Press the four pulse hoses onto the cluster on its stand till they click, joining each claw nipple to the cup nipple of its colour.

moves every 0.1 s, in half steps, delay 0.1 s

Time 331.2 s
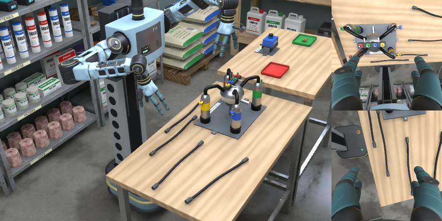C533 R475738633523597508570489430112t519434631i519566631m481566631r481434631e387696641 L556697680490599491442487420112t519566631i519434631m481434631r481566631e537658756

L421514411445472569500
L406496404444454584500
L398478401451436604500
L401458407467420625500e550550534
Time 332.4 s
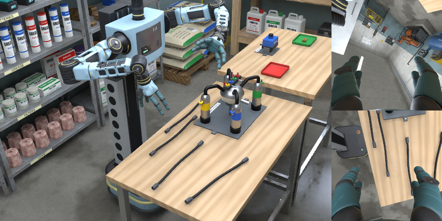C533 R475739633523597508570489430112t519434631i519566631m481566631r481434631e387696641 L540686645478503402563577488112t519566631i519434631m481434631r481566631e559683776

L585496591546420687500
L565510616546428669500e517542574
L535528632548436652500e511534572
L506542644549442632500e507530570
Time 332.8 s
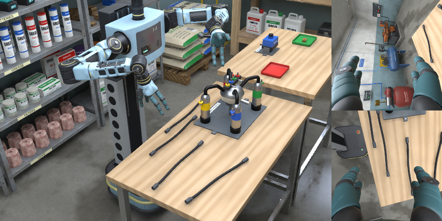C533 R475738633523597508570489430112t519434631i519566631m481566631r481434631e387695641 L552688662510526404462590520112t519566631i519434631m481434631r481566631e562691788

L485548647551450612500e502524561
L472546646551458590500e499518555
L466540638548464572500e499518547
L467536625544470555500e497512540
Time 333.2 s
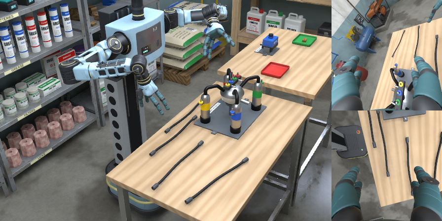C533 R475738633523597508570489430112t519434631i519566631m481566631r481434631e387696641 L549696687509558419414546523112t519566631i519434631m481434631r481566631e563695799

L471528605538476542500e498512530
L477520581529482528500e497506521
L485512551519488517500
L493504526
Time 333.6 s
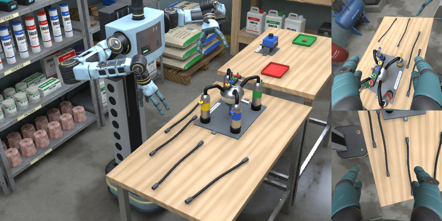C533 R475738633523597508570489430112t519434631i519566631m481566631r481434631e387696641 L544701702505573432404523518112t519566631i519434631m481434631r481566631e562696804

hold
hold
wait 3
L497498503
hold
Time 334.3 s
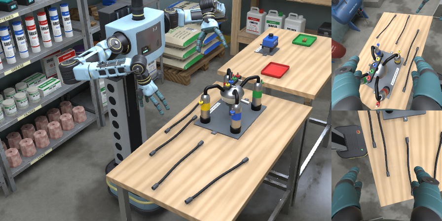C533 R475738633523597508570489430112t519434631i519566631m481566631r481434631e387696641 L544701703505574433404522518112t519566631i519434631m481434631r481566631e562696804

hold
L499498504
hold
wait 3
B493505504
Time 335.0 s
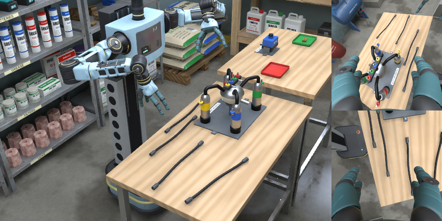C533 R475738633523597508570489430112t519434631i519566631m481566631r481434631e387696641 L544701704505574433404522518112t519566631i519434631m481434631r481566631e562696805

B482512510
B472518516
B472517516
B481512510
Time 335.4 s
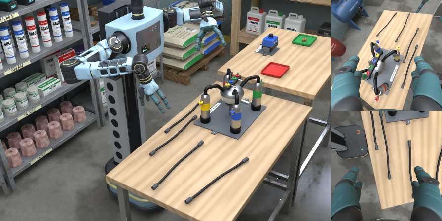C533 R476739642522597509573490432112t519434631i519566631m481566631r481434631e388695649 L543701715507574434404522515112t519566631i519434631m481434631r481566631e556696820

hold
hold
hold
R500502497
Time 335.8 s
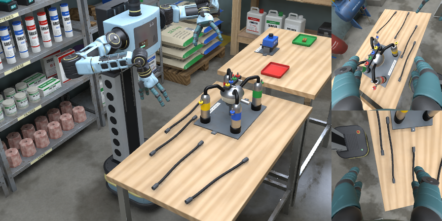C533 R476739646522597509573490433112t519434631i519566631m481566631r481434631e388696651 L542701720507574434403522514112t519566631i519434631m481434631r481566631e555696821

hold
hold
hold
hold
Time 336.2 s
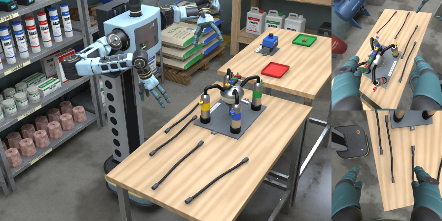C533 R475738647523597509573489433112t519434631i519566631m481566631r481434631e388696651 L541701720508574433403522514112t519566631i519434631m481434631r481566631e555696822

hold
hold
hold
hold
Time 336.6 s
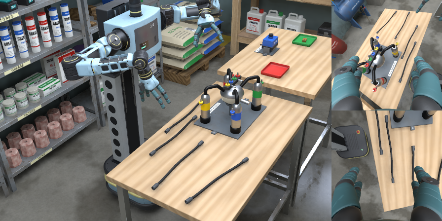C533 R475739646522597509573489433112t519434631i519566631m481566631r481434631e388696651 L542701720507574434403522514112t519566631i519434631m481434631r481566631e555696822

R499500501 L500500503
R499510501e503514500 L499512501e501512499
R499526501e501530499 L499526501e501528499
R500538503e501542499 L499538501e501540499
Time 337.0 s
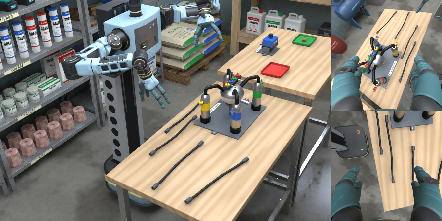C533 R475740646522597509573489433112t519434631i519566631m481566631r481434631e388697651 L542703720507574434403522514112t519566631i519434631m481434631r481566631e555697822

R500536503e503542500 L500536503e501538499
R500522503e503528500 L500524503e500526500
Re501514499
hold
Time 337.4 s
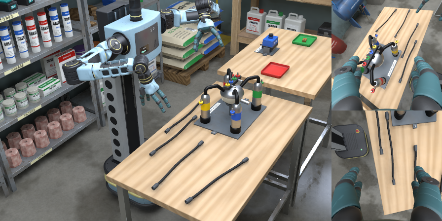C533 R476745646522597509573489433112t519434631i519566631m481566631r481434631e388703651 L542708720507574434403522514112t519566631i519434631m481434631r481566631e555703822

R497500503
hold
hold
hold
R502504507t500511500i500489500m500489500r500511500 L495512503t500489500i500511500m500511500r500489500
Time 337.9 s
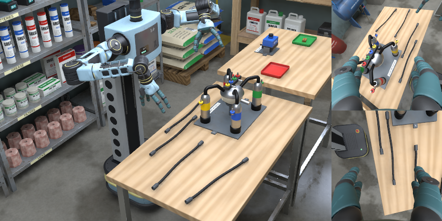C533 R475745646522597509573489433112t519434631i519566631m481566631r481434631e388702651 L542708720507574434403522514112t519566631i519434631m481434631r481566631e555703822

R507508514t500512500i500488500m500488500r500512500 L489530506503502500500t500488500i500512500m500512500r500488500
R514518526497498503500t500511500i500489500m500489500r500511500 L485558511514506499500t500489500i500511500m500511500r500489500
R521526537496496507500t500511499i500490499m500490499r500510499 L481584515525512498500t500489499i500510499m500510499r500490499
R527534545495494512500t500511500i500489500m500489500r500511500 L477602517537518498500t500489500i500511500m500511500r500489500
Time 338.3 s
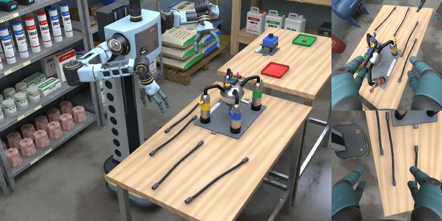C533 R477747649522597509574490433092t519446631i519554631m481554631r481446631e390706650 L540714721507577436404522516092t519554631i519445631m481445631r481555631e555705822

R531536549494492513500t500511500i500489500m500489500r500511500 L476614519545524497500t500489500i500511500m500511500r500489500
R531538549494492513500t500512500i500488500m500488500r500512500 L476618519551526497500t500488500i500512500m500512500r500488500
R531538549494492513500t500512500i500489500m500489500r500511500 L477620520554526497500t500488500i500511500m500511500r500489500
R530540548492492515500t500512500i500489500m500489500r500511500 L477622517555526495500t500488500i500511500m500511500r500489500e505518440
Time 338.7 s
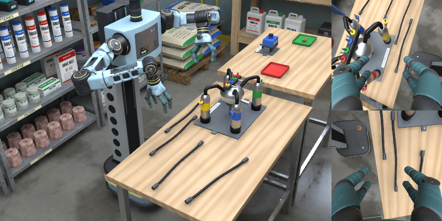C533 R483754657513599506577494437062t519462631i519540631m481540631r481460631e401717647 L536736724500592461408516536062t519538631i519460631m481460631r481540631e556709815

R530542548492492515500t500505500i500490500m500490500r500510500 L475620516553526494500t500495500i500510500m500510500r500490500
R530542545492490515500t500504500i500495500m500495500r500505500 L478618513549524496500t500496500i500505500m500505500r500495500
R527542539492492515500t500501500i500499500m500499500r500501500 L481610510544522496500t500499500i500501500m500501500r500499500
R520534531494492510500t500508498i500490498m500490498r500510498 L483590507532516497500t500492498i500510498m500510498r500490498
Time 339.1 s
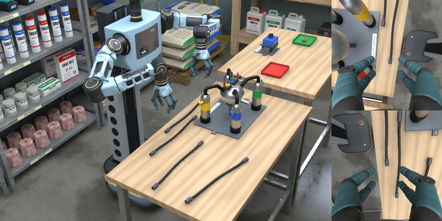C533 R487761664505600503581498441047t519469631i519532631m481532631r481468631e413725647 L533754726499599487414506551048t519531631i519467631m481467631r481533631e556713804

R513524525496496507500t500501500i500498500m500498500r500502500 L488564505521512497500t500499500i500501500m500501500r500499500
R505514515497498503500t500507499i500489498m500489498r500511498 L492536503t500492499i500512498m500512498r500488498
Rt500497500i500502500m500502500r500498500 Lt500503501i500498501m500498501r500502501
Rt500497500 Li500498500m500498500r500502500
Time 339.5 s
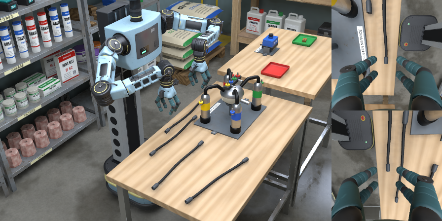C533 R489765667500600500582500443036t519474631i519526630m481526630r481474630e418728647 L531765727500600500418500557036t519526631i519474630m481474631r481526630e555716800

L499498501500500500500
hold
Li500499500r500501500
hold
